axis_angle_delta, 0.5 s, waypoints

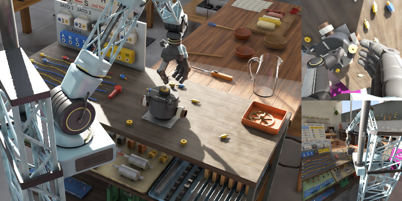R 641 254 991, 0 -1 -100, 100 1 0, 39, tips 0 -32 176, 30 30 178, 0 30 178, -30 30 178. Base. Camera -321 -1158 2010, 43 71 -56, 87 -50 4

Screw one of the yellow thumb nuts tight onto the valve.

position: 0.2 -0.2 -0.1; rotation: 0.00 0.01 1.00 56.1; gripper: 4.1; thumb: 0.0 0.0 0.0; index: 0.0 -0.1 -0.1; middle: 0.0 0.0 0.1; ring: 0.0 0.0 0.0
base: 0.0 0.0 0.0
